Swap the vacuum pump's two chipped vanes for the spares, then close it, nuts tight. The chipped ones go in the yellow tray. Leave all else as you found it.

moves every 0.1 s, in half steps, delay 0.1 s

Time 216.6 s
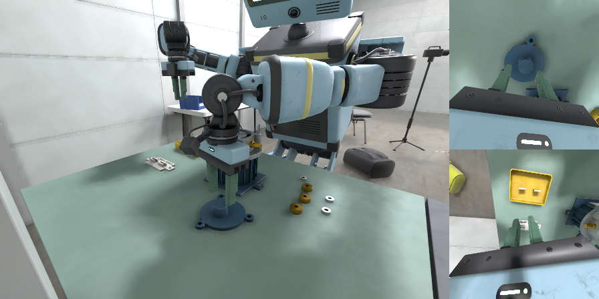C522 R460524447500600500592500461018e447481522 L500567346500600500437500578050e575506358

L497498501500500500500
hold
hold
hold
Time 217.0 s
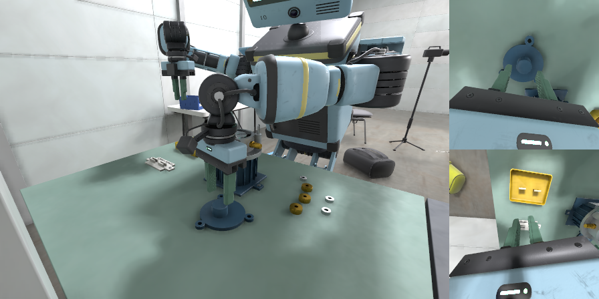C522 R460524447500600500592500461018e447481522 L499566347500600500437500578050e575505358

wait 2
L500512500
L500524500
L500534500
L500536500
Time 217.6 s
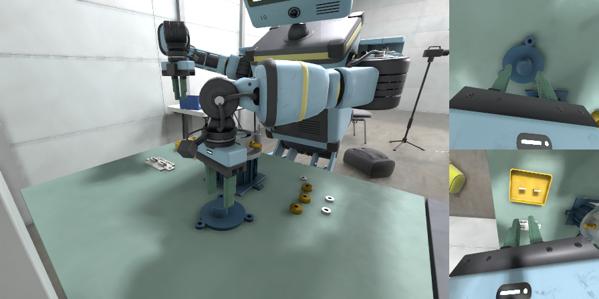C522 R460524447500600500592500461018e447481522 L499571347500600500437500578050e575508359

L500534500
L500526500
L500514500
L500506500
